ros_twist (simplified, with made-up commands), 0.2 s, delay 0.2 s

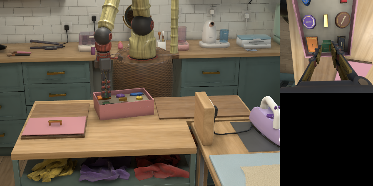R 537 -186 110, -1 0 -100, 97 25 -1, 30. Camera 2557 -9 829, -94 0 -34, 0 100 -1

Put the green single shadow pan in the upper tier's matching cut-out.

twist: {linear: {x: 0.001, y: 0.000, z: -0.045}, angular: {x: 0.00, y: 0.00, z: 0.00}}
gripper: {position: 0.024}
